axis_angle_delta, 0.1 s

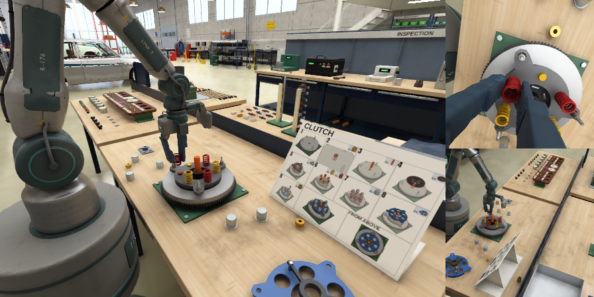R 351 145 127, 0 1 -100, 95 32 0, 24. Base. Camera 273 -587 494, 28 86 -42, 95 -31 -1

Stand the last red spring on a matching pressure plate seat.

position: 0.4 -1.3 -1.9; rotation: -0.92 -0.40 0.07 0.7; gripper: 0.0
base: 0.0 0.0 0.0
